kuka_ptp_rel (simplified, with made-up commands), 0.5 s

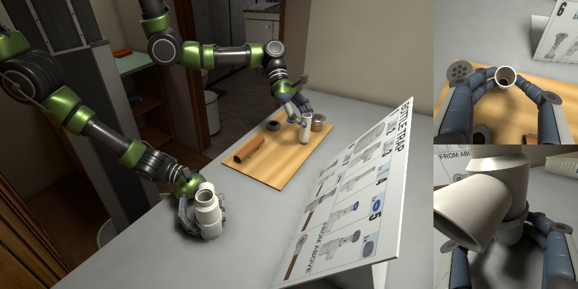R joints -51 17 27 -153 -35 -97, 527 108 25, 95 -9 -30, -10 -99 0, 49, tips 0 -33 145, 12 33 146, -12 34 146. L joints 59 0 85 54 -85 35, 435 539 99, 59 26 -77, 40 -92 0, 24, tips 0 20 145, 12 -20 146, -12 -21 147. Torso joints 768. Base. Camera 890 -50 544, -70 40 -59, 55 83 -10

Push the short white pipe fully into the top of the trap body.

R: PTP_REL {A1 0.01, A2 -0.04, A3 0.08, A4 0.01, A5 0.03, A6 -0.01}
R: GRIP(34.7)
L: PTP_REL {A1 -6.22, A2 -5.71, A3 14.78, A4 -0.30, A5 -3.45, A6 8.82}
L: GRIP(9.3)
